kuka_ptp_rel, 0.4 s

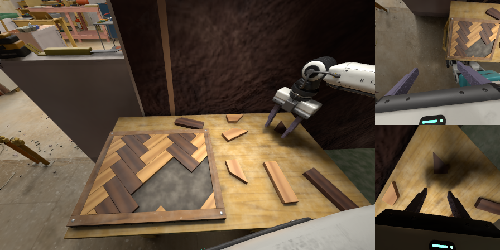R joints 110 75 -119 91 -85 80 -95, 436 -483 60, 0 1 -100, -95 -32 0, 67. L joints -7 138 32 79 137 -113 16, 360 377 449, 0 0 -100, 0 -100 0, 128. Torso joints 379. Base. Head -14 46. Camera 148 -20 490, 67 -17 -72, -24 -97 0

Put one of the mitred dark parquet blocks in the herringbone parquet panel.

R: PTP_REL {A1 0.06, A2 -3.38, A3 -3.56, A4 -14.69, A5 4.52, A6 -1.77, A7 -21.21}
L: PTP_REL {A1 0.05, A2 0.02, A3 0.01, A4 -0.05, A5 0.02, A6 -0.07, A7 -0.01}
